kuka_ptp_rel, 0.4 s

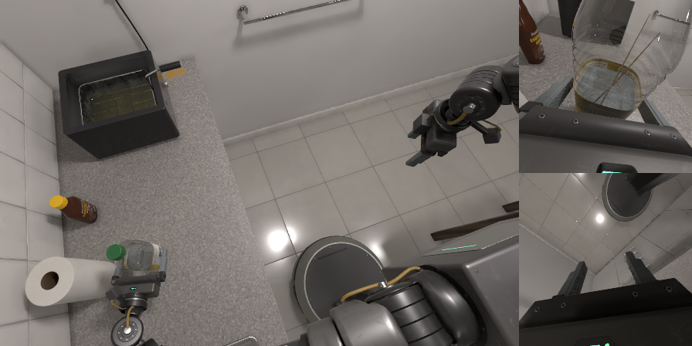R joints 127 3 -93 116 -70 32 152, 368 -3 341, 0 0 -100, -82 57 0, 71. L joints -12 80 -56 49 61 37 -69, 383 761 97, 91 -23 -34, -24 -97 0, 110. Torso joints 861. Camera 218 468 915, 34 -14 -93, -33 -94 2

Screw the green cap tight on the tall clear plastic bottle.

R: PTP_REL {A1 0.03, A2 -0.04, A3 0.05, A4 0.04, A5 0.00, A6 0.01, A7 0.10}
L: PTP_REL {A1 -8.17, A2 0.23, A3 1.69, A4 -3.87, A5 9.67, A6 -1.35, A7 7.31}
